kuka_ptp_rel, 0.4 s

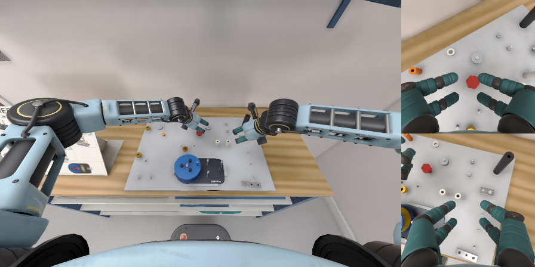R joints 103 62 -110 129 -112 64 -32, 464 -178 144, 41 12 -90, 26 -97 -1, 42, tips 19 -29 131, 19 29 131, -19 29 131, -19 -29 131. L joints 89 27 -107 91 -115 46 -46, 579 16 85, 45 -30 -84, -55 -83 0, 28, tips 19 22 109, 19 -22 109, -19 -22 109, -19 22 109. Torso joints 748. Base. Head 0 52. Camera 130 -1 581, 62 0 -78, 0 -100 0

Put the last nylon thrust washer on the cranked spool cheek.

R: GRIP(41.7)
L: PTP_REL {A1 -2.81, A2 -5.15, A3 0.77, A4 -11.16, A5 0.48, A6 -3.05, A7 -2.07}
